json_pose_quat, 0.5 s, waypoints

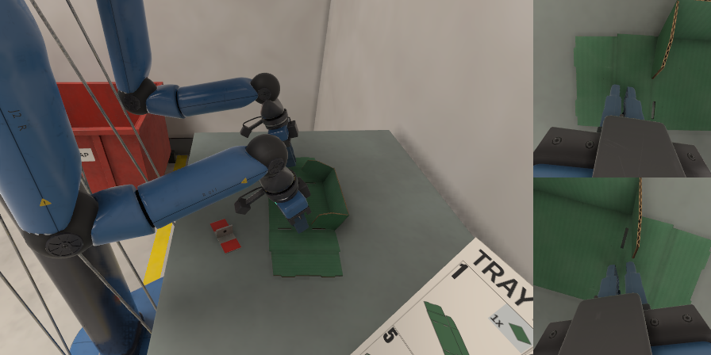R 428 -73 36, 37 14 -92, 36 -93 0, 14. L 444 169 39, 34 -6 -94, -20 -98 -1, 9. Base. Camera 300 -562 544, 8 79 -61, 100 -9 3
{"right": {"position": [0.428, -0.073, 0.036], "rotation": [0.038, -0.963, -0.179, -0.197], "gripper": 0.014}, "left": {"position": [0.444, 0.169, 0.039], "rotation": [0.013, 0.979, -0.101, 0.176], "gripper": 0.009}, "base": [0.000, 0.000, 0.000]}

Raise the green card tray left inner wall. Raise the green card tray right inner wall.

{"right": {"position": [0.437, -0.202, 0.031], "rotation": [-0.023, -0.999, -0.002, -0.025], "gripper": 0.000}, "left": {"position": [0.468, 0.255, 0.032], "rotation": [-0.024, 0.997, -0.067, 0.026], "gripper": 0.000}}
